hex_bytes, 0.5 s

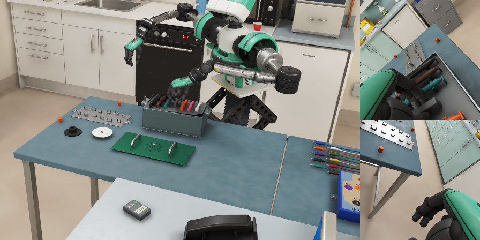R -204 778 2211, 1 100 0, -74 0 -68, 25, tips 15 27 125, 24 67 126, 6 66 125, -10 40 66, -21 39 60. L 32 779 1741, -13 99 -2, 96 12 -26, 7, tips 15 -36 124, 24 -58 125, 6 -58 125, -10 -43 56, -22 -42 51. Base. Camera 1750, 3 45 89, 100 -6 0

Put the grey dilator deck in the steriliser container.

800800800800800800BDD8008008008008008008008008008008008008008008007FD8198A383F84B7D9FFF7FD81E80E8037F28067F77F3803800800800800800800800800800
